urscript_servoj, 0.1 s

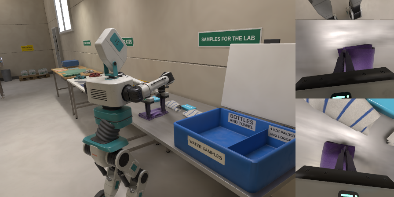R joints 101 14 -116 68 -71 74 61, 554 -100 35, 0 -3 -100, -21 -98 3, 8. L joints 96 1 -102 94 -85 77 -100, 370 -73 32, 0 -2 -100, 21 98 -2, 7. Torso joints 301. Base. Camera -962 -1156 687, 75 60 -28, 61 -79 -7
servoj([1.7632, 0.2393, -2.0287, 1.1869, -1.2454, 1.2957, 1.0681]) # right
rq_move(239) # right
servoj([1.6668, 0.0140, -1.7755, 1.6347, -1.4887, 1.3443, -1.7508]) # left
rq_move(241) # left
set_torso([0.301])
set_base([0.000, 0.000, 0.0000])

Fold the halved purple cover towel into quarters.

servoj([1.7541, 0.2435, -2.0288, 1.1841, -1.2464, 1.2843, 1.0618]) # right
rq_move(171) # right
servoj([1.6606, 0.0160, -1.7773, 1.6286, -1.4849, 1.3434, -1.7597]) # left
rq_move(171) # left
set_base([0.000, 0.000, -0.0002])
